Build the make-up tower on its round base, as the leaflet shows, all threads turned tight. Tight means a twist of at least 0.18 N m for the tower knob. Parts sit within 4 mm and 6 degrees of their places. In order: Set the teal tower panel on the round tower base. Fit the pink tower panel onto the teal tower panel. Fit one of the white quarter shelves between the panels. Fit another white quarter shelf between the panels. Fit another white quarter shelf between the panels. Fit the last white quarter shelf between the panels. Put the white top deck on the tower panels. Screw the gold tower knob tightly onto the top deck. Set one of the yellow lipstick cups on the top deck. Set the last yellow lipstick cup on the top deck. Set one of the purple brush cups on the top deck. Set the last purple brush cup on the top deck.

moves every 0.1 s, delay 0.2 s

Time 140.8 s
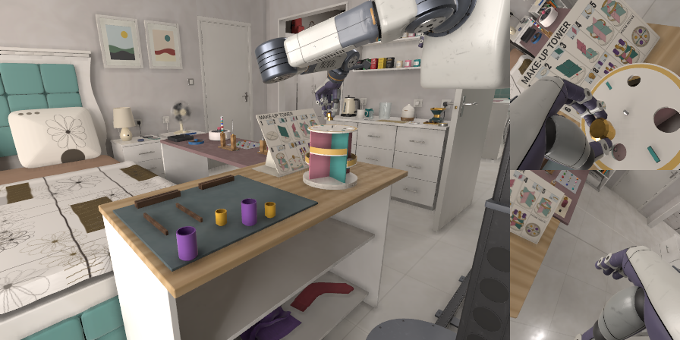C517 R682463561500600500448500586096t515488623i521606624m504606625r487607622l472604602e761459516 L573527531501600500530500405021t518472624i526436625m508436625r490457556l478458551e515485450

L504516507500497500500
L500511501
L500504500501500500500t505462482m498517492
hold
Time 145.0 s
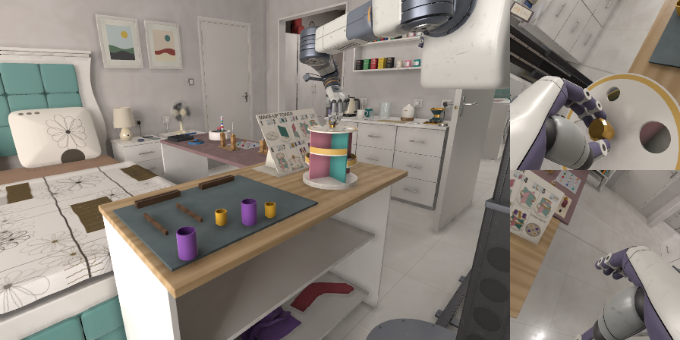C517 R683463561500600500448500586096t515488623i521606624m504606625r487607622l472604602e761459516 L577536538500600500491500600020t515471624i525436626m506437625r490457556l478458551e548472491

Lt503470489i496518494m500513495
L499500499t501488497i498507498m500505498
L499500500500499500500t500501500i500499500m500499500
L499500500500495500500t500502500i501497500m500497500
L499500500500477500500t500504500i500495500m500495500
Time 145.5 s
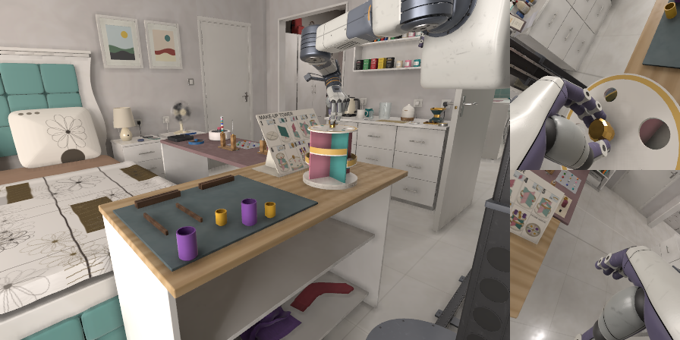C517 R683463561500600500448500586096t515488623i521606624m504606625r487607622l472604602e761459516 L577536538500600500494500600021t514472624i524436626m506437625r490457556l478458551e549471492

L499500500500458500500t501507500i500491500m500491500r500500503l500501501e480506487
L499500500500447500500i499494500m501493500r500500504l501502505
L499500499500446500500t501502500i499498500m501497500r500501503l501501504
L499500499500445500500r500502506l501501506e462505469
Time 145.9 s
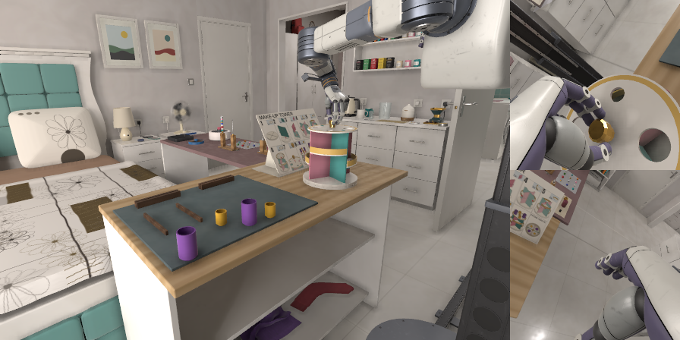C517 R683463561500600500448500586096t515488623i521606624m504606625r487607622l472604602e761459516 L577536538500600500466500594032t514477624i525430626m506431625r490457557l478459551e545472489

L500499500501445500500t500499500
L500499500501445500500r500500502l500501504
L501500500501444499500t500493500i500507500m500506500r500501503e464499459
L500500500501445499500t500495500i500505500m500504500r500501502
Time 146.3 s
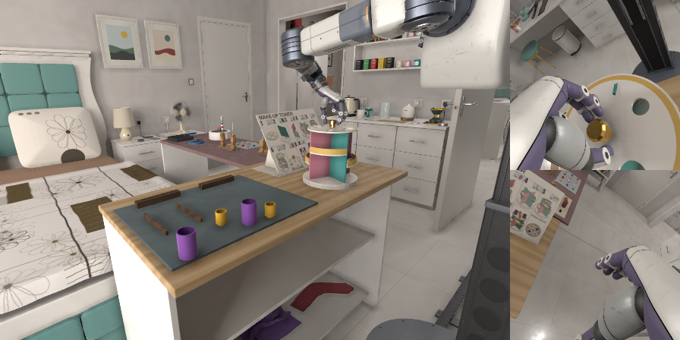C517 R682463561500600500448500586096t515488623i521606624m504606625r487607622l472604602e761459516 L577536538499600500411499545037t515479624i524427626m507427625r490459564l479461558e531474478

L500499500501449499500t500493499i500504499m500503499r500501501l501500500
L501499499501466499500t500496500i500506500m500504500
Lt500496500i500501500
Lt500498500i499501500m500501500
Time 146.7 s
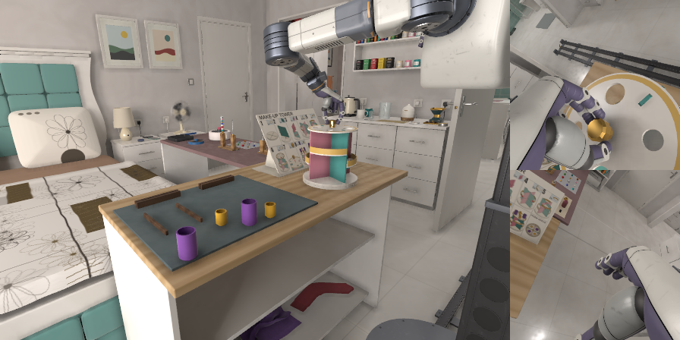C517 R682463561500600500448500586096t515488623i521606624m504606625r487607622l472604602e761459516 L577536537499600499404499473027t515474624i524432626m507431625r490460566l478461560e518473462

L500500501t501490497i499504498m500503498r500499498l500499498
Lt502482494i499508497m499507496r500500497l500500497
L500500500500501500500t502481494i499509497m499508497r500500497l501500497
L500499500500502500500t502481494i499510497m499509497r500500497l501499498
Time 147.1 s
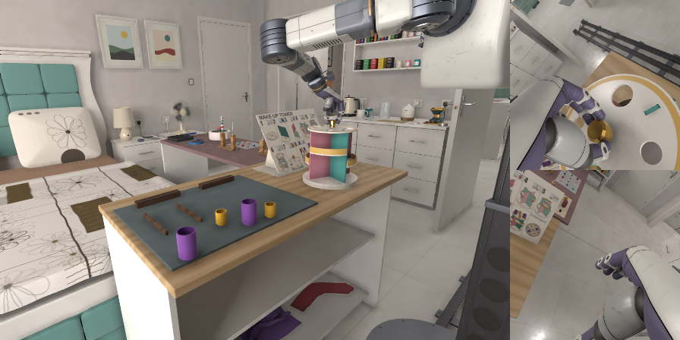C517 R683463561500600500448500586096t515488623i521606624m504606625r487607622l472604602e761459516 L577536537500600500408500460025t515473624i523434626m507433625r490460565l479461559e517472460

L500499501500513500500r500500497l501499498
L500500501500530500500t501484496i499508499m500507498r500500497l500500498e513506519
L501500501500545500500t500488497i499506499m501506498l500500498
L501500501500551500500t500485496i498507498m501507498r500499497l500500498
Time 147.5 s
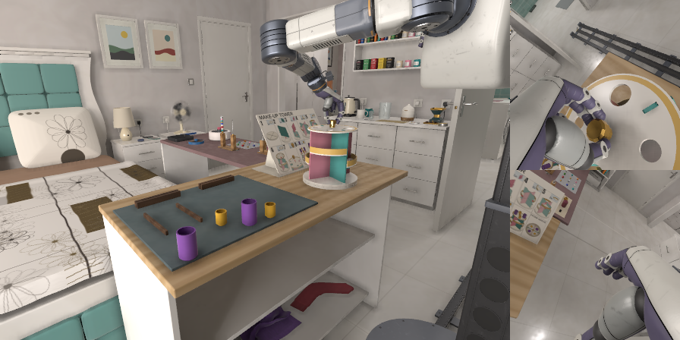C517 R682463561500600500448500586096t515488623i521606624m504606625r487607622l472604602e761459516 L577536537500600500406500467022t516471624i524435625m505433625r490460561l479460555e517473461

L501500501500554500500t500483495i498508497m500508497l500499498e534500541
L501500500499554501500t500481494i498509497l500499498
L501500500499555501500m500508497r500499499
L502500500499555501500l500499499e539492533
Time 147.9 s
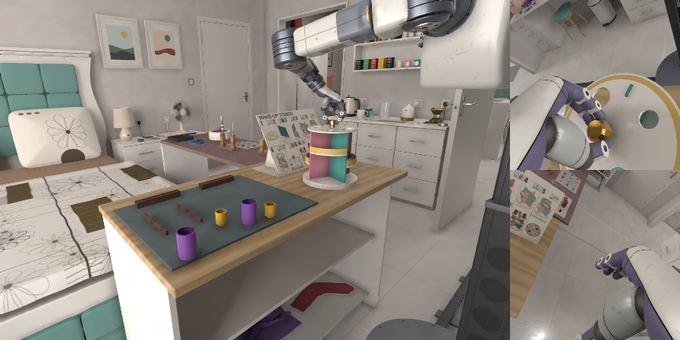C517 R682463561500600500448500586096t515488623i521606624m504606625r487607622l472604602e761459516 L577536538500600501405500531022t516471624i524435625m506434625r490459558l479460553e527475474

L501500500500554500500r499499499
L501500500500555500500
L501500500499543501500
L501499499499524501500
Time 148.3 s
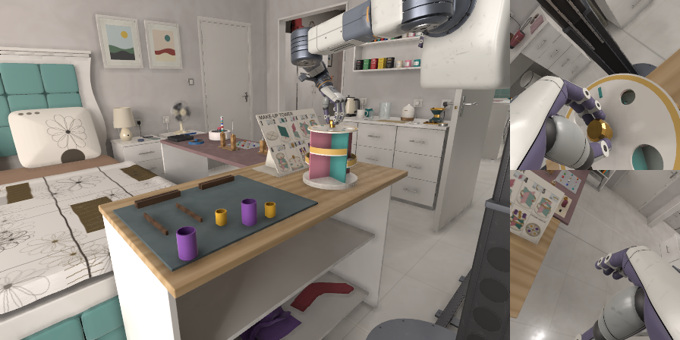C517 R682463561500600500448500586096t515488623i521606624m504606625r487607622l472604602e761459516 L577536538500600501452500588022t516471624i524435625m506434625r490458557l478458551e542473487

hold
hold
hold
Lt499486496i499507499m500506498r500499499
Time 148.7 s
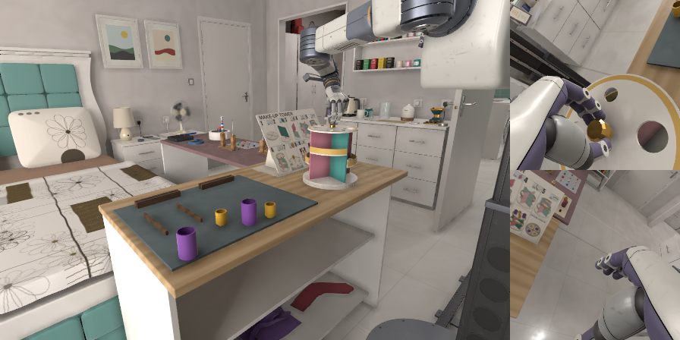C517 R683463561500600500448500586096t515488623i521606624m504606625r487607622l472604602e761459516 L577536538500600500489500599022t516471624i524435625m506434625r490458556l478458551e548472491

L501499499500499501500t500495499i500502500m500502500r500499500
Lt500501500i500499500m500499500r500501500
L501500499500495500500t500503500i500497500m500497500r500501500e498497499
L501500500501478500500t500504500i500495500m500495500e490500494
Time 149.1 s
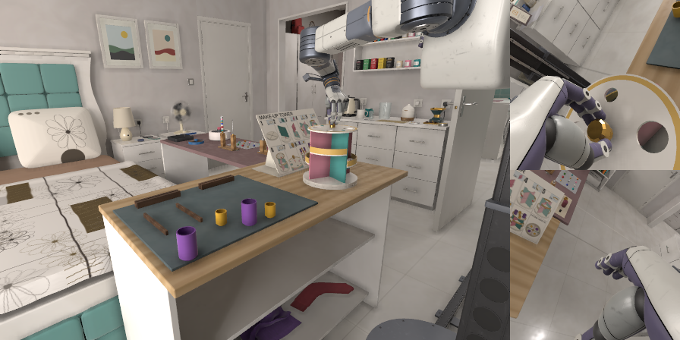C517 R682463561500600500448500586096t515488623i521606624m504606625r487607622l472604602e761459516 L577536538500600500489500599024t516473624i524435626m506433625r490457556l478458551e548472491

L500500500501459500500t499505500i500494500r500501504l500502504
L499501500500448500500m500497500l500501503
L498501499500445500500t499502500r500501507l501502506e464507472
L498500499500445500500l501501504
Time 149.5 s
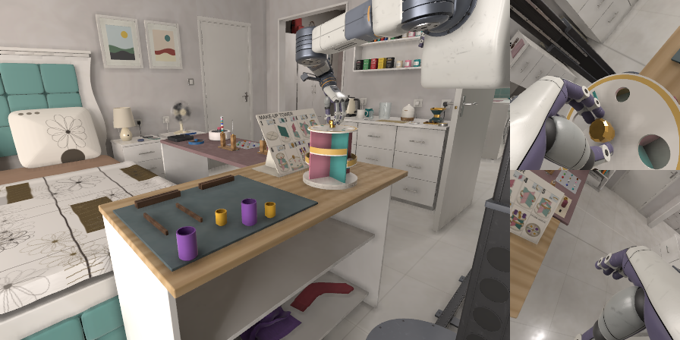C517 R683463561500600500448500586096t515488623i521606624m504606625r487607622l472604602e761459516 L577536538500600501453499588034t516478624i524429625m506428625r490459559l478460553e544472489

L499499499500445500500r500500504l501501504
L500500500500444499500r500500502e462502459
L500500500501445499500t500493500i500506500m500506500r500500502l500500502
L499500500501445500500t500495500i500505500m500504500
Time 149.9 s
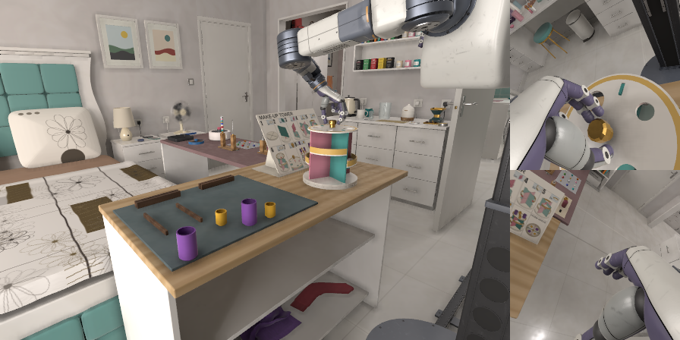C517 R682463561500600500448500586096t515488623i521606624m504606625r487607622l472604602e761459515 L577536537499600499405499532036t515479624i524427625m506428625r490460565l479461558e530475476

L500500499501448500500t500493499i499504499m500503499r500500499l500499500e474487465
L501499499501466499500t500496500i500505500m500504500r500500501l501500500
L501499499501486499500t500496500
Li500501500m500501500r500500501
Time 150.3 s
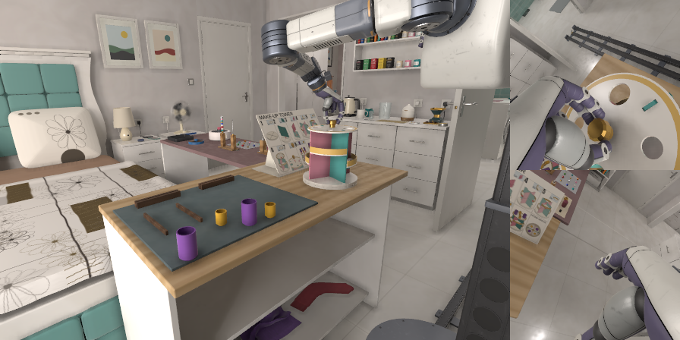C517 R682463561500600500448500586096t515488623i521606624m504606625r487607622l472604602e761459515 L577536537499600500408499461026t515473624i524432625m506432625r490460565l478461559e518472462

L500501501t501489497i499503499m500503498r500500497l500500498
Lt502481494i498506498m500507497
Lt502481494i499507498r500500497l501500497
L501500500500501500500t502480494i499510497m499510497r500500497
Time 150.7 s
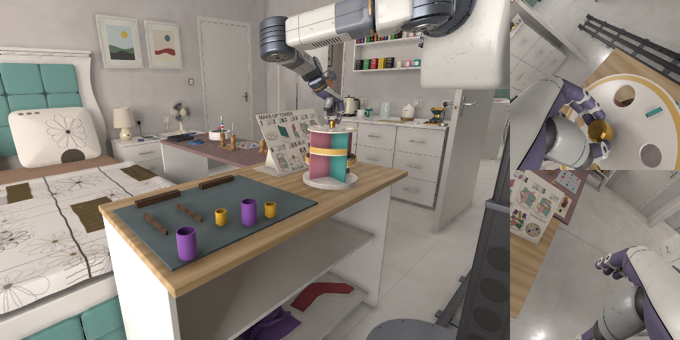C517 R682463561500600500448500586096t515488623i521606624m504606625r487607622l472604602e761459516 L577536537500600500410500456023t515472624i524434625m506433625r490460565l479461559e516471459

L501500500500502500500r500500497l501499497
L501500500500514500500r500500497
L500500500500533500500m500509497r500500497l500500498
L500501501500550500500r500499497l500500498e524510533
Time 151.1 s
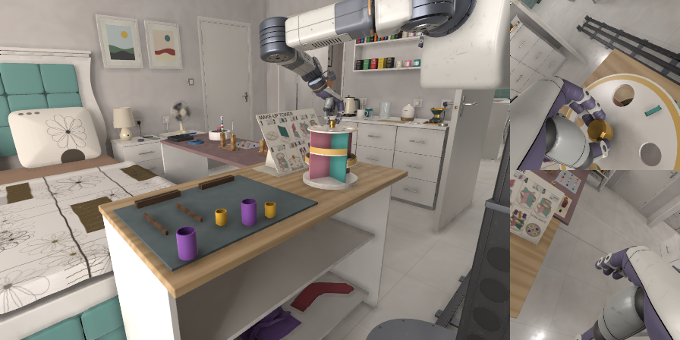C517 R682463561500600500448500586096t515488623i521606624m504606625r487607622l472604602e761459516 L577536537500600500409500458021t515471624i524435625m506434625r490460561l479460555e516471459

L500501501499557500500
L501500501499558500500
L501500500500559500500r500499498l500499498e540497543
L501500500500560500500
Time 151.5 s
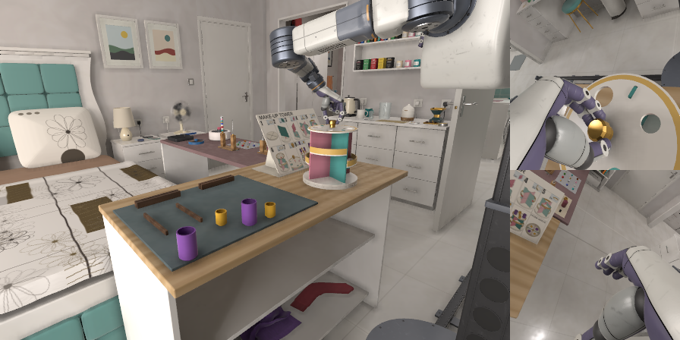C517 R682463561500600500448500586096t515488623i521606624m504606625r487607622l472604602e761459516 L577536537500600500403500524021t516471624i524435625m506434625r490459558l479460553e524475470

L501500500500560501500
L501500500500559501500r499499499l500499499e538491529
L500500499500559501500
L500500499500546501500
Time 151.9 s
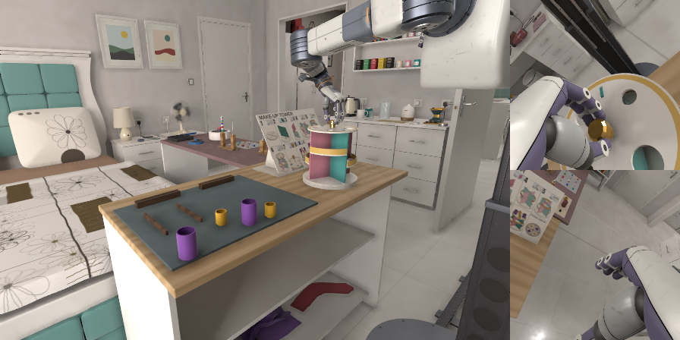C517 R682463561500600500448500586096t515488623i521606624m504606625r487607622l472604602e761459516 L577536538501600500451500587021t516471624i524435625m506434625r490458556l479459551e540474486

L500500499500526501500
L500500500500508501500
hold
hold
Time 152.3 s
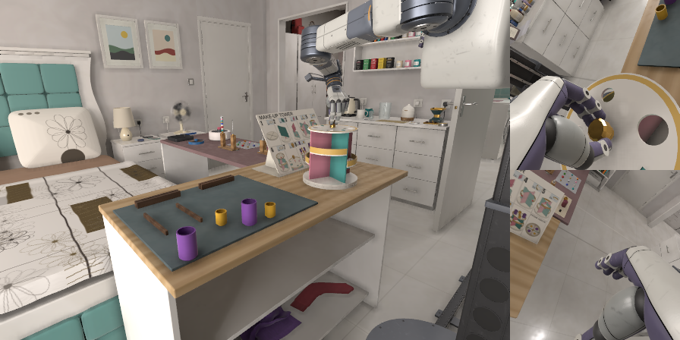C517 R683463561500600500448500586096t515488623i521606624m504606625r487607622l472604602e761459516 L577536538501600500502500600021t517471624i524435625m506434625r490458556l478458551e549471492

hold
Lt499485496i499507498m500506498r500499500
L499500499500499501500t500495499i499502500m500502500
Lt500501500i500499500m500499500r500501500
L500500499500495500500t500503500i500497500m500497500r500501500
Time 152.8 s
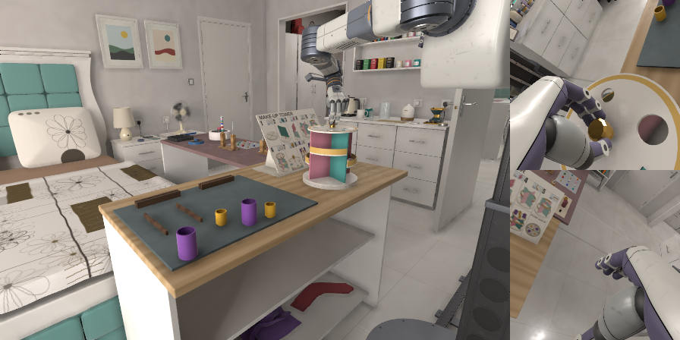C517 R682463561500600500448500586096t515488623i521606624m504606625r487607622l472604602e761459516 L577536538500600500502500600022t516471624i524435625m506434625r490458556l478458551e549471492

L500501500500479500500t500504500i500495500m500495500e493500496
L499501500500462500500t500506500i500494500m500494500r500501504l501502502
L498500500500452500500t499505500i500496500m500496500l501502505
L499500500500450499500t499502500r500501507l500501504
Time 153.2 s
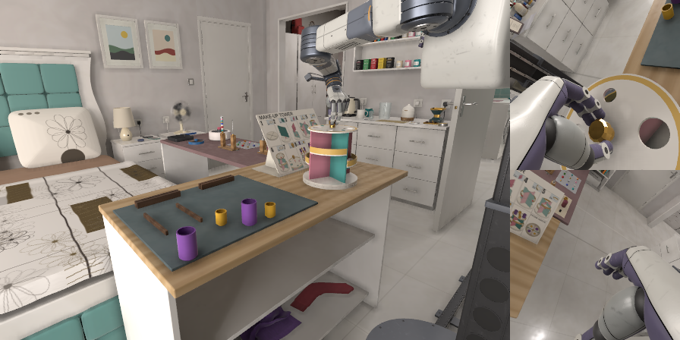C517 R683463561500600500448500586096t515488623i521606624m504606625r487607622l472604602e761459516 L577536537500600500490500600029t516475625i524431625m506431625r490458556l478458551e548471491

L500500500501450500500l500501503e467507474
L500500499501450500500r500500504l500500503
L500499499500450500500r500500502l500500503e464502466
L500499500500450499500r500500502
